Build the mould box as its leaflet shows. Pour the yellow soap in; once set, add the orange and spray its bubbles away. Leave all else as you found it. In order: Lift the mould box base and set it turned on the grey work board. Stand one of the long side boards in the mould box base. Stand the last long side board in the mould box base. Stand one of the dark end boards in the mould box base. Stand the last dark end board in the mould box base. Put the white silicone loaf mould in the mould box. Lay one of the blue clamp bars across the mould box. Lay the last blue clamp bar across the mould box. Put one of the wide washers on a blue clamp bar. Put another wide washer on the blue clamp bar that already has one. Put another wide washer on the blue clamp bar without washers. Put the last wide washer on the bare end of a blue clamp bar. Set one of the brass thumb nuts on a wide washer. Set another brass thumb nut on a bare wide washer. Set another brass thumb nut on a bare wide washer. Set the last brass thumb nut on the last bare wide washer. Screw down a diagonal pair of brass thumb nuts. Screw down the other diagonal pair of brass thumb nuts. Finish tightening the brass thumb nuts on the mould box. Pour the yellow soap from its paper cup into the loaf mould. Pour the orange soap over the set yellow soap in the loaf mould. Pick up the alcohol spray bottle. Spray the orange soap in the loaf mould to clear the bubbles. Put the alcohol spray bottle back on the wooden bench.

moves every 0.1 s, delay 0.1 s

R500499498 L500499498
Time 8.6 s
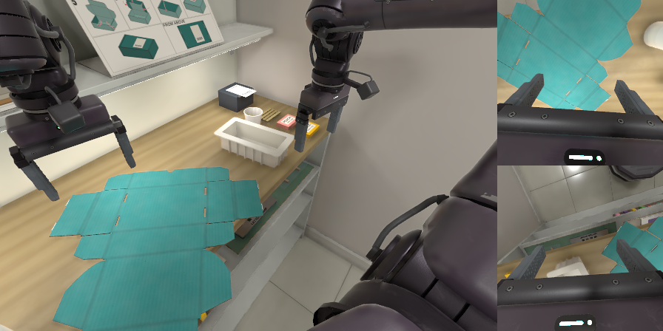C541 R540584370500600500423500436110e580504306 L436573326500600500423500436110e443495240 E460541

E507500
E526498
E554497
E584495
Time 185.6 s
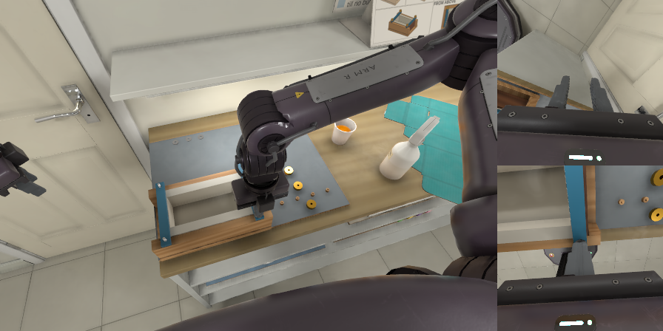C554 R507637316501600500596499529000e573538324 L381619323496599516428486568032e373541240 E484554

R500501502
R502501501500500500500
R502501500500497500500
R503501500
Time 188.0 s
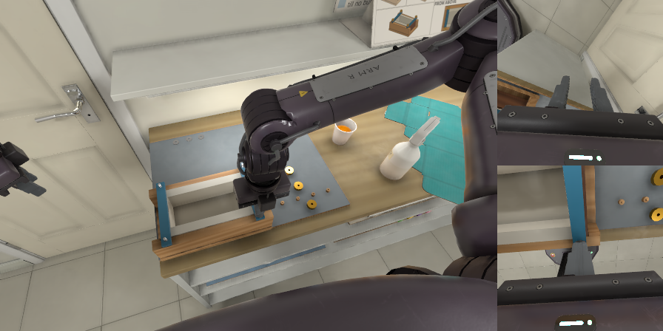C554 R507637316500600499596501529000e575539323 L382619323496599516428486568032e373541240 E484554

R503501497501503499500
R502501497500503499500
R501502497499500500500
R500502496499497500500
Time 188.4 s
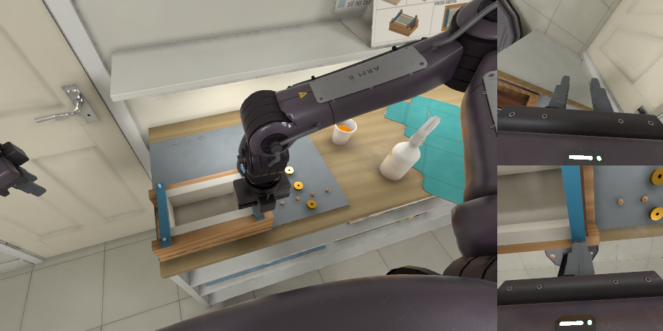C554 R507637316500600500596500527000e575539323 L381619323496599516428486568032e373541239 E484554

R499501496500497500500
R498501497500499500500
R498501498499502500500
R498502498499504500500
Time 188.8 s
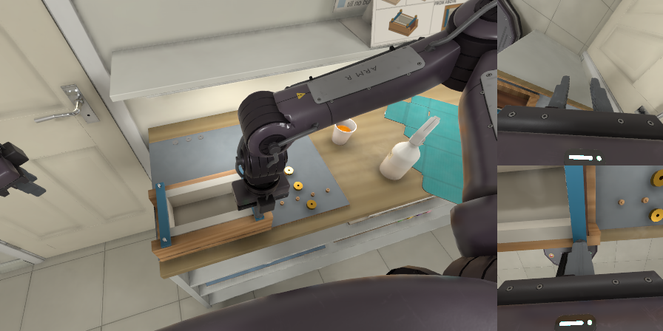C554 R507637316500600500596499530000e573539323 L381619323496599516428486568032e373541239 E484554

R499501499500502501500
R498501501500497501500
R499501502500496501500
hold
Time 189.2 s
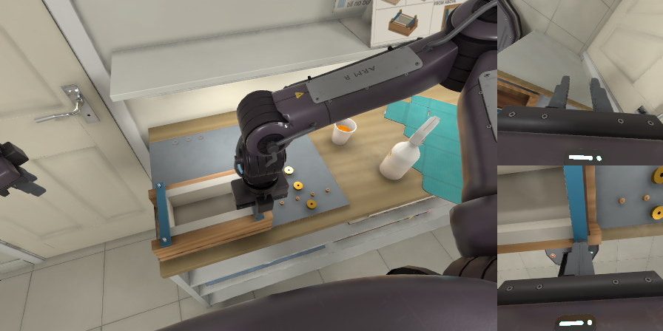C554 R506637316500600500596500528000e573539324 L381619323496599516428486568032e373541240 E484554

R501502503500502500500
R502501503500504500500
R503501503
R504501502501499500500
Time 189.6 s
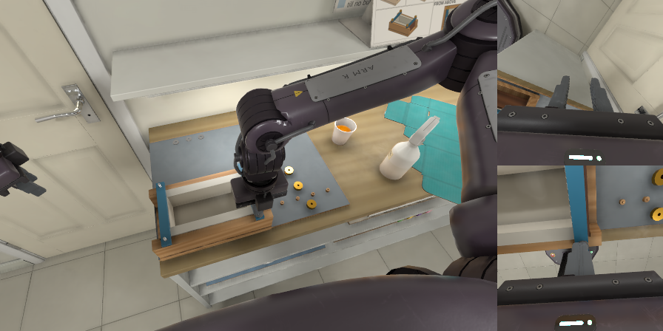C554 R506637317500600499596500527000e573539324 L381619323496599516428486568032e373541240 E484554

R504502502501496500500
R505502500
R505501499500501500500
R505501499500504500500
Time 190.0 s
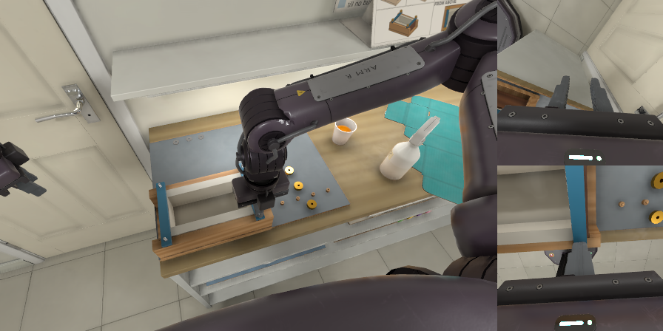C554 R507637317500600500595500530000e575539324 L382619323496599516428486568032e373541240 E484554

R505502498
R504502496500499500500
R504502495500497499500
R503502495500497499500
